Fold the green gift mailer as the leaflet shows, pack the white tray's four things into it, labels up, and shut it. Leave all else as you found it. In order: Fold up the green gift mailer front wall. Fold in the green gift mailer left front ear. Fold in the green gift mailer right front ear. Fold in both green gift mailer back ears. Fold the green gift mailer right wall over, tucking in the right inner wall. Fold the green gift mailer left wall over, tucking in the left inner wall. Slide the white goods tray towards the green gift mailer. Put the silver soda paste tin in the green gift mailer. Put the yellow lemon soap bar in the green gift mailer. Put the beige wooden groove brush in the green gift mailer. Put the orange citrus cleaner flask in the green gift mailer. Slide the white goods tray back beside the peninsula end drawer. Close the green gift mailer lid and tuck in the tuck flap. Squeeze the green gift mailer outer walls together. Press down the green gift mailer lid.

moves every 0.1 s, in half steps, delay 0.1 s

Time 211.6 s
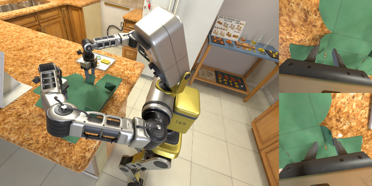C544 R436653435496600493534508594038e502593467 L414652373501600508534492594037e452596310

R521548557452500513500e574558578 L482548442545500480500
R519566549468500511500e553556551 L484564450532500489500
R505548510484500507500 L497550486518500494500
R491516473 L508516526
R484478457497500501500 L515476544503500499500
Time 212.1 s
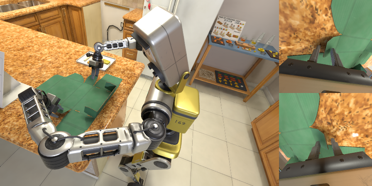C544 R439664443487593464531538587036e516604481 L411664365512593536531462587036e453608292

R484454457495500501500 L515454544504500498500
R481450446493500503500 L519452554507500497500
R479464435491500504500 L523464563508500498500
R475486429491500504500 L526486572509500496500
R475506429492500502500 L526506572509500496500
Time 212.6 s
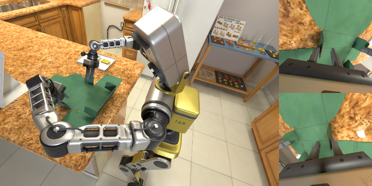C544 R434654428485590459530544585036e510602477 L416654379514590540531457585036e452605298

R477530434495500501500e468508471 L521530565507500497500
R481546446496500502500 L517546553e496516533
R489552465 L513552536
R494548480 L508548521502500501500
R498534492 L502534508
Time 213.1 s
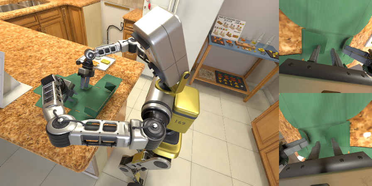C544 R429663415484588456529547583036e502605470 L421664393516589544530454583036e450609308

R499520497 L501520503
R504486509 L496488491
R509450527 L490450470
R520426559501500498500 L478428440497500501500
R538432584508500498524 L477432411491500504524
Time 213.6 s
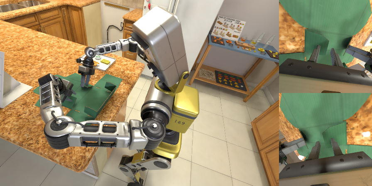C544 R430658419484589456529546584036e503604471 L419658389515589544530454583036e451608306

R568464596520500494500 L494464384480500506500
R597494594531500488500e576468549 L517492365470500510500e528466412
R613516595534500486500e582476546 L530516354467500512500e534474406
R616532594534500486500e584492542 L533532354465500511500e538486411
R606542588531500488500e579504536 L528540365467500508500
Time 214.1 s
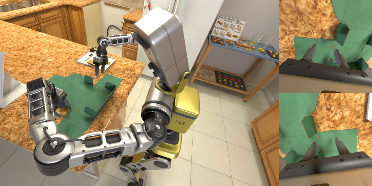C544 R453653444491597477532524591060e521596483 L421653355507597523533476591060e456599285

R591540574528500489500 L525538386471500508500
R556524543 L516524432482500506500
R518510516507500497500 L505510477
hold
hold
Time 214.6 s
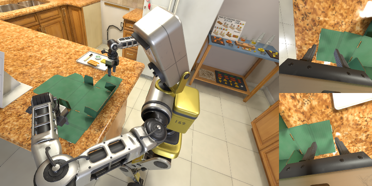C544 R468659456497600493533508594060e535598489 L425659336502600507534493594060e463600272

R501522498 L503524499
R500544500 L504544498
R499548502 L501548498
R499536502 L500536500
R500524500 L500524500
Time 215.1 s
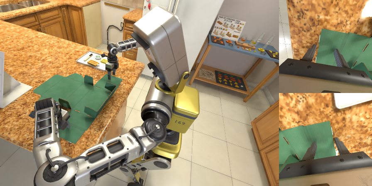C544 R468667456497600493533507594060e534600489 L426667336502600507534493594060e463602272

R499516497 L502516501
R496516491 L504516509
R494516482 L507516516
R494514480 L507514519
R493512477 L508512521505500496500
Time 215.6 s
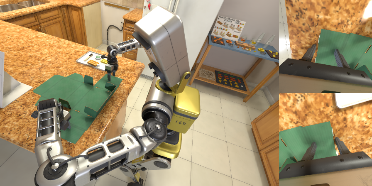C544 R468669456498600496534504594063e532601489 L426669337500600504533496594061e462603273

R495508481 L506510518
R495504485 L504504512
R497496486 L504496512
R495486485 L504488512
R495476485 L506476513
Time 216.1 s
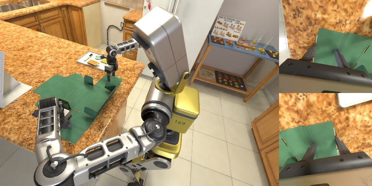C544 R467668455499600496534504594063e532601488 L426668338502600504533496594062e461603274

R494470482 L507468516
R493466477 L508466521
R492464474495498501500e493478493 L509466527
R491466469e491478492 L511468532
R489470465 L513470536e495480516
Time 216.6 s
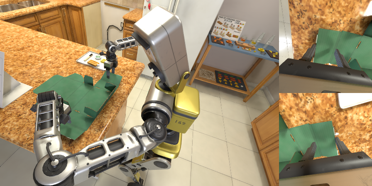C544 R467660452498600496533505594063e531597488 L427660339501600504533496594063e462600274

R486476461 L514476542
R486482458 L514482542
R486490461 L514490539
R490496470 L511498532
R498508492 L503508511
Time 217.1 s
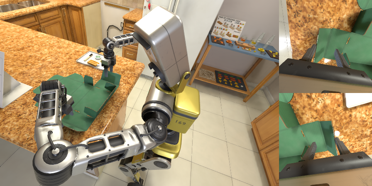C544 R464652446498600496533504594062e527593485 L429652346501600504533496594062e460595279

R504518512 L496518488
R509526524 L491528476
R509532527 L491532473
R510532525 L491532476
R508526521 L492528479
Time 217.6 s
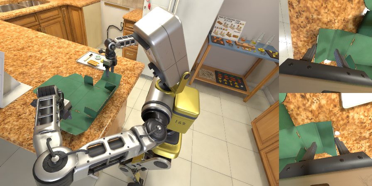C544 R466657451498600494533506594061e530595487 L428657341501600505533495594060e461597276

R507512519 L493512481
R500494516 L495494485
R471464498505500499500 L510464511496500502500
R436442478508500498486 L525444536492500505530
R416444461509500496500 L532446555494500513500
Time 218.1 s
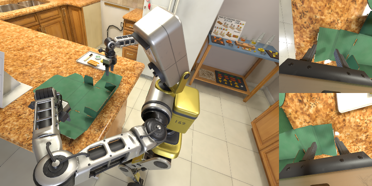C544 R463654453498600496533505594056e531596487 L428654340501600504533496594060e462598273

R409458454508500498500e406466436 L536458564499498521500e494462529
R406480447e407478429 L537476574507498535500e497466524
R404500442 L536494578514500546500e495476523
R404510439500500500500 L537502581518502551500e491484530
R409510442 L533502576517500548500e487482544
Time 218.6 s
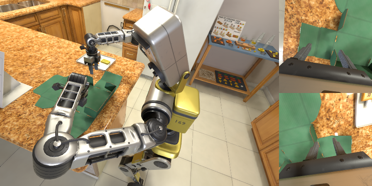C544 R438647440500600500533500594046e507590470 L438647359471595509533501594090e461590281

R442508465 L522500549513500529500
R480504488
L502500501502500501500
hold
hold
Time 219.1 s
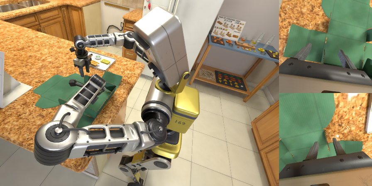C544 R428648433500600500533500594046e496592458 L442647367454588516533500594090e459587288

hold
hold
R500526500 L498544499
R500550500 L497584498500502500500
R500564500 L497590498
R500556500500502500497 L500568500
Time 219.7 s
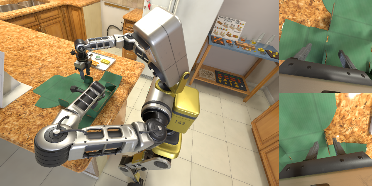C544 R428655433500600500533500594046e495594459 L441658367455588516534500594090e457592288

R503536499 L502546501
R500512500500500500497 L499530502
R500502500 L493526500
R498500499500500500497 L485532502
L479536504
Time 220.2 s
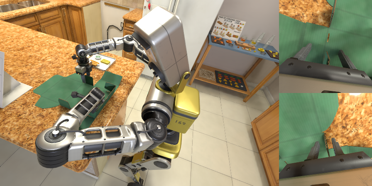C544 R428661433500600500533500594037e495598459 L440666368455588517534499594090e455597290

R498500499500500500497 L482538503
R500500500 L491536499
R500500500500500500497 L497534498
L499534497
R497502501500500500497
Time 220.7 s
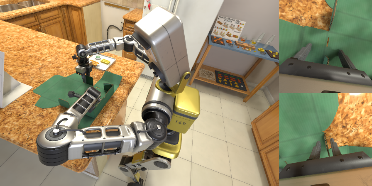C544 R429661433500600500533500594031e495598459 L436667369457589516534500594090e454598291

hold
R497500501500500500497
hold
R497502501500500500497
R497502501
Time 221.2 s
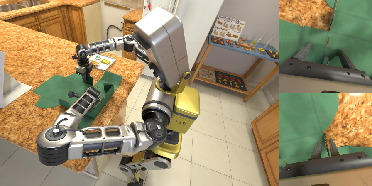C544 R429661433499600500533500594022e495598459 L436667369457589516534500594090e454598291

R497502501498500499497
hold
R497502501500500500497
hold
R497500501501500498497
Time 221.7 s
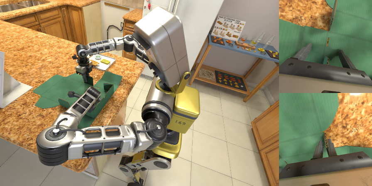C544 R429661433499600500533501594016e495598460 L436667369457589516534500594090e454598291

hold
R497502501500500500497
hold
R497502501500500500497
hold
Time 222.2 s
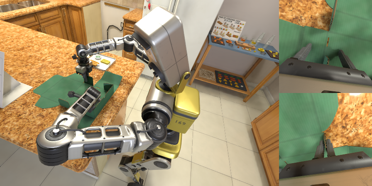C544 R429661433499600500533500594004e495598460 L436667369457589516534500594090e454598291

R498502499500500500497
hold
R498500499
R504494498
R510486495501500503500
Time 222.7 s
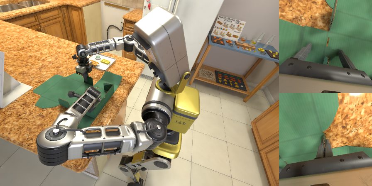C544 R429661433499600500533500594002e495598460 L436667369457589516534500594090e454598291

R520478491501500505507
R529474487500500504500
R535474481500498504507
R540478480500498504500
R542484477500498504500e527474521
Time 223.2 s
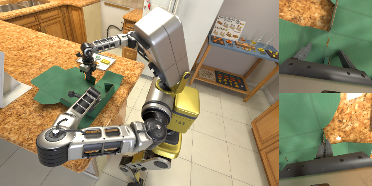C544 R435656432493600503534499594003e500594465 L436667369457588518535499594090e455598291

R545490476500498504500
R546496474500498504500
R546504474500498504500
R543510475500498504500
R538514476500498504500
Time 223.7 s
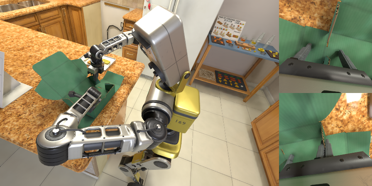C544 R446655428486599506535499594003e507589470 L437667370456588517535499594090e454598291

R534518479498498503500
R528518482497496501507
R517514484
hold
R502504492497498498500
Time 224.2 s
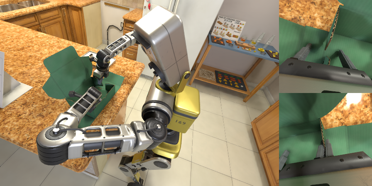C544 R453658425483598507534499594004e510589473 L437667370456588517535500594090e454598291

hold
hold
hold
R501504494498498499490
R501504494499498502500
R508510495507502519500
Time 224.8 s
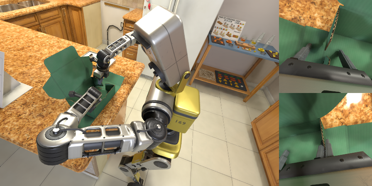C544 R453658425483598507535500594003e510589473 L437667370456588517535500594090e454598291

R513516494515506537500 L498532492
R515520495517504545500 L500520496499502502500
R514518497516500543500 L502510497501506503460
R509512496509500527500e496496495 L502508497501506505460
R502504497504500509500e495492492 L502508497501502505460
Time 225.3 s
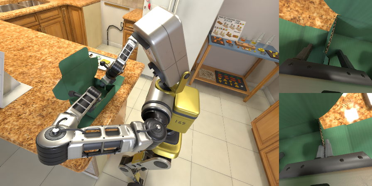C544 R456661424451585519537500593002e512588474 L437667370457589517537500593067e454598291

L500510496501502503479
hold
R501506498
L499510497502500504470
hold
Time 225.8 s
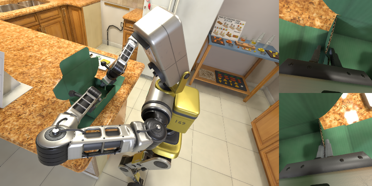C544 R456661424451585520538500593002e512587473 L437667370457588518538500593017e455598291

L501512498501500503500
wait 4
L499516497
L499522497
L499528497e497508501
R498504499501500503524 L500532496
